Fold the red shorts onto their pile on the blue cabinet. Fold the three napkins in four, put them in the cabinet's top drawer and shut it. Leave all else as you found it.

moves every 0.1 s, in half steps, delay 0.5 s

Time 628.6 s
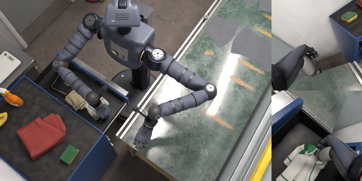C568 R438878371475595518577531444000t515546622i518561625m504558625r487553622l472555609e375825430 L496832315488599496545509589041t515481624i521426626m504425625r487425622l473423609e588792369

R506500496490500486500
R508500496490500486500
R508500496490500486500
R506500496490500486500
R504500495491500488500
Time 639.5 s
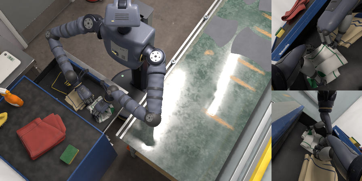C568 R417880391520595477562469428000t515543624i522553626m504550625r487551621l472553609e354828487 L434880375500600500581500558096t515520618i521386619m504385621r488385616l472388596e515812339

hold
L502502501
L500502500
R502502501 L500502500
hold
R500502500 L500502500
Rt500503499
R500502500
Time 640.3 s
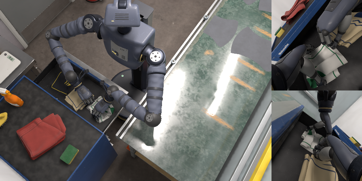C568 R417880391520595477562469428000t515543624i522553626m504550625r487551621l472553609e355828487 L435881375500600500581500558096t515520618i521386619m504385621r488385616l472388596e515812339

L500502500
hold
R501502498t501504500i499497499
L500500500
Rt501504499r500496500l500498500
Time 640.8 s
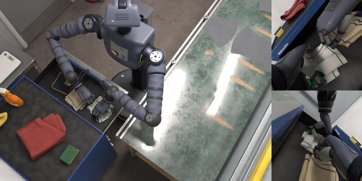C568 R417880391520595477562469428000t515543624i522553626m504550625r487551621l472553609e355829487 L435881375500600500581500558096t515520618i521386619m504385621r488385616l472388596e515813339

Rt501511496i499493498m501498499l500496500
Rt502519492i499488496m501495498
Rt503521491i499487495m501495497
hold
Ri499487494m500495497
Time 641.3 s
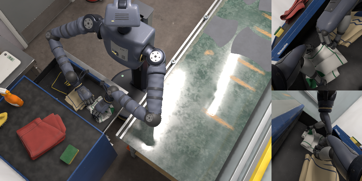C568 R417881390520595477562469428000t515543624i521553626m504550625r487551621l472553609e355829487 L435882375500600500581500558096t515520618i521386619m504385621r488385616l472388596e515813339

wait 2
Rt501509496i498492497m500497499r500504500l501504500
Rt500501499i498496499m500499500
Rt500502499r500499500l500500499
Rt502511495i498491496m501497498l500497500
Rt503520491i498487494m501495497r500497500
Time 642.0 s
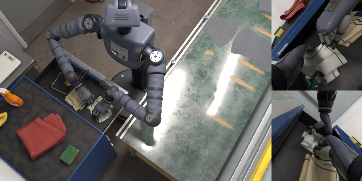C568 R417881390520595477562469428000t515546623i522553626m504550625r487547621l472549609e355829487 L435882375500600500581500558096t515520618i521386619m504385621r488385616l472388596e515813339

hold
Rt503519492i499487495m500495497
R502502501 L500502500
Rt503517492i500487495r500502500l500501500
R500502500t502509496i500490497m500497499l500503500 L500502500
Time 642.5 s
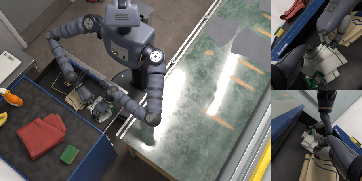C568 R417881390520595477562469428000t515545623i521553626m504550625r487547622l472550609e355829487 L435882375500600500581500558096t515520618i521386619m504385621r488385616l472388596e515813339

R500502500t503517492i499486494m501495497r500499500l500500499 L500502500
Rr500499500l500499500
R502502501m501495497 L502502501
R501502498
R501502498 L500502500
R500502500
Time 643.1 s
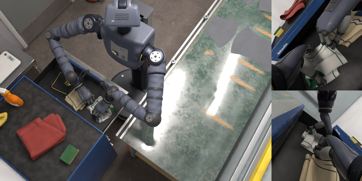C568 R417881390520595477562469428000t514547623i522553626m504550625r487548621l473550609e355829487 L434882375500600500581500558096t515520618i521386619m504385621r488385616l472388596e515813339

L500502500
R500504500
L500502500
L500502500
hold
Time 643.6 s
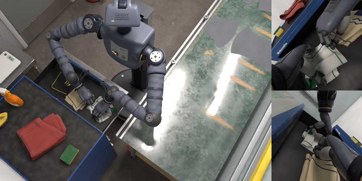C568 R418882390520595477562469428000t514547623i522553626m504550625r487547621l473549609e355829486 L435883375500600500581500558096t515520618i521386619m504385621r488385616l472388596e515813339

L499504502
Lm500501500
L497502503
R500506500 L496502505
L494504506t500501500i500499500
R500504500 L494504506t500497501i500501500m500502500r500506504l500505504
L493502508503502499500t500492503i500503501m501503501
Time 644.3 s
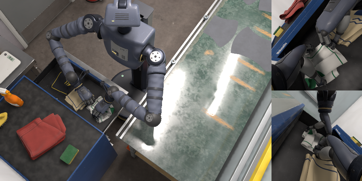C568 R418882390520595477562469428000t514548623i522553626m504550625r487547621l473549609e355830486 L434883375500600499581501558096t515520618i521386619m504385621r488385616l472388596e515814339

L493502508t500488504i500505502m501505501
L490504509t500488504i500505502m501505502
L490504509t501489503i500505502
L493506508t502492502i500503501
R500506500 L493506508t502497501i500500501r500501500l500501501
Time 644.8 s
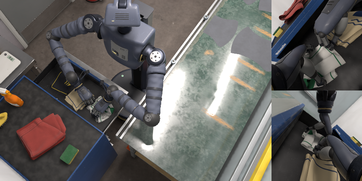C568 R418882390520595477562469428000t514548623i522553626m504550624r487547621l473549609e355830486 L433883377499600499581501559096t515520618i521386619m503385620r488386617l472388597e513815340

L493506508t502501500i500498500r500502501l500502501
L493504508t502504499m500501501
R500504500 L494504506t502504499r500502501l499502501
L494504506t501504499i501498499
Lt501503499
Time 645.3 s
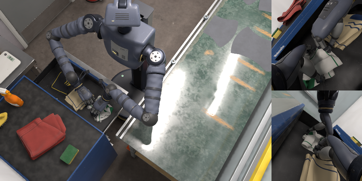C568 R418882390520595477562469428000t514548623i522553626m504550624r487547621l473549609e355830486 L431883379500600500582500558096t513510622i520393622m504389621r488391620l472393600e510815340

L497504503t501503500m501501501
hold
Lt500502500i500499500m501500501
hold
hold
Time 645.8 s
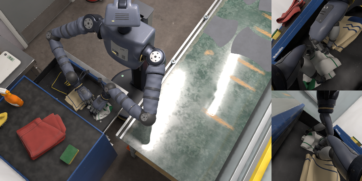C568 R418882390520595477562469428000t514548623i522553626m504550624r487547621l473549609e355830486 L430883381500600500582500558096t514513621i521391622m503388622r488393621l472395602e508816341

Lm500501501
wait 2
L501500498r500499500l500499500
L501492498t500501500m501500500r500497498l500496498
L504482495t500504498i500497498m501497498r500492495l500492495
L505470491501500498500t500502499i500499499m500499499r500494497l500495496
L508464490t500503498i500498498m500498498r500495497l500496497
L511462487t500499501i500501501m500501501r499500500l500499499
L514460486r500501500l500499499e520470490
